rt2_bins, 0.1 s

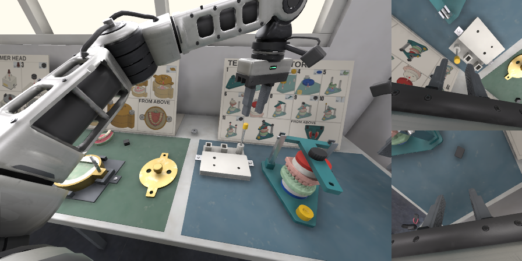R 477 -268 114, -1 0 -100, 98 -18 -1, 44. L 481 29 169, 0 0 -100, -71 71 0, 33. Base. Camera 121 36 327, 75 33 -57, 40 -91 0

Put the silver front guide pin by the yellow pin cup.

0 132 137 122 128 128 163 152 129 129 127 128 128 128 178 128 128 128
